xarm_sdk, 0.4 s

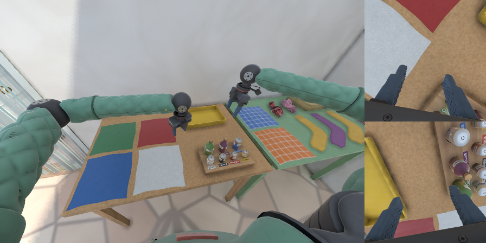R 636 -420 262, 0 16 -99, -100 4 0, 71. L 605 -105 189, 12 3 -99, 37 -93 1, 55. Base. Head -12 42. Camera 144 -23 692, 72 -15 -68, -21 -98 0
right.set_servo_cartesian([636.4, -420.2, 262.2, 179.8, 9.1, -92.4])
right.set_gripper_position(549)
left.set_servo_cartesian([604.8, -104.7, 189.2, 179.2, -7.1, 21.9])
left.set_gripper_position(426)
base.move(0.0, 0.0, 0.0)
head.move(-12.0, 42.1)

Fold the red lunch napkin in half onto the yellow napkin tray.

right.set_servo_cartesian([677.6, -339.2, 237.8, 180.2, 6.9, -92.3])
right.set_gripper_position(502)
left.set_servo_cartesian([655.4, -44.3, 178.2, 178.9, -5.3, 37.9])
left.set_gripper_position(403)
